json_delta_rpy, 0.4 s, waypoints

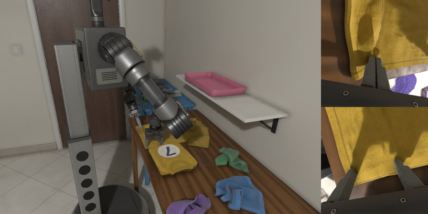R 287 -126 16, 6 30 -95, 98 -19 0, 75. L 287 96 30, 19 -45 -87, -34 -86 37, 1. Base. Camera -160 -1109 699, 41 83 -38, 90 -44 1

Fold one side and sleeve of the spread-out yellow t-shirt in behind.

{"right": {"position": {"x": 0.4, "y": -0.4, "z": -2.0}, "rotation": {"roll": -0.1, "pitch": 0.0, "yaw": 0.0}}, "left": {"position": {"x": 0.1, "y": 0.1, "z": 0.4}, "rotation": {"roll": 0.0, "pitch": 0.1, "yaw": 0.0}, "grip": 0.14}}
